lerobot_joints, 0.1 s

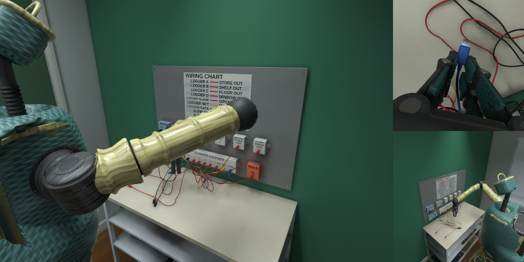R joints 106 32 63 112 -84 -68 -57, 664 -52 155, 0 0 -100, 74 67 0, 15. Torso joints 709. Camera -180 -747 766, 79 52 -34, 54 -84 -2
{"j1.pos": 105.6, "j2.pos": 32.5, "j3.pos": 62.6, "j4.pos": 111.9, "j5.pos": -84.4, "j6.pos": -67.9, "j7.pos": -56.9, "grip.pos": 13, "t1.pos": 709.4}

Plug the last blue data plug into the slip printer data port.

{"j1.pos": 106.6, "j2.pos": 31.9, "j3.pos": 63.5, "j4.pos": 109.5, "j5.pos": -80.4, "j6.pos": -67.7, "j7.pos": -40.8, "grip.pos": 0, "t1.pos": 709.0}
